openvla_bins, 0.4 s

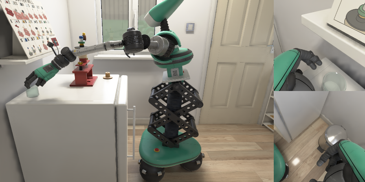R -49 -325 1658, 46 86 23, -86 50 -13, 17, tips 15 24 124, 15 70 125, 7 43 74, -10 41 66, -21 39 60. L -512 -41 923, -61 61 50, 39 -32 86, 74, tips 15 -3 124, 24 -92 126, 6 -91 125, -10 -40 66, -22 -39 60. Base. Camera 1219, 2 -94 -35

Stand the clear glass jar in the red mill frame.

128 128 128 128 128 128 45 128 128 128 128 128 128 128 128 128 128 128 128 128 128 128 119 140 137 128 128 128 177 128 122 128 128 130 128 128 131 128 128 128 127 128 128 127 128 128 128
